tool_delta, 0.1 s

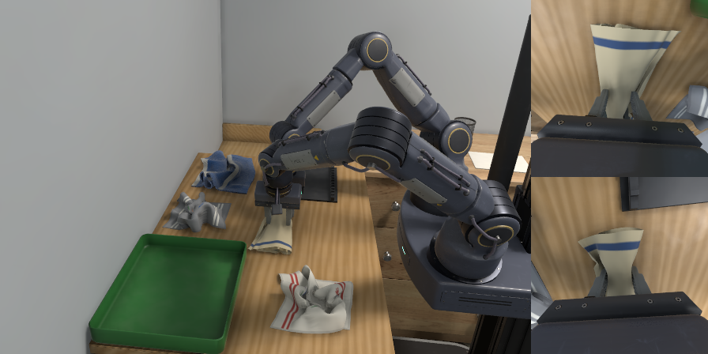R 63 692 1147, 0 100 0, 99 0 -13, 40. L 49 667 1065, 5 94 34, -99 0 14, 40. Base. Camera 706, 1 46 89, 100 -2 0

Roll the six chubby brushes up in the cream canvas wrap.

R500500500500500500498 L501500503500500500499 B500500500
